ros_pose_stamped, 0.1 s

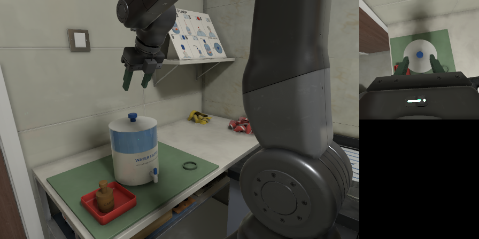R 566 15 344, 56 7 -82, 12 -99 0, 56. Camera -67 288 439, 78 -54 -30, -57 -82 -1
pose: {position: {x: 0.5658, y: 0.0147, z: 0.3445}, orientation: {x: -0.953, y: -0.060, z: -0.296, w: 0.019}}
gripper: {position: 0.0557}

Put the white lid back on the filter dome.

finished: true
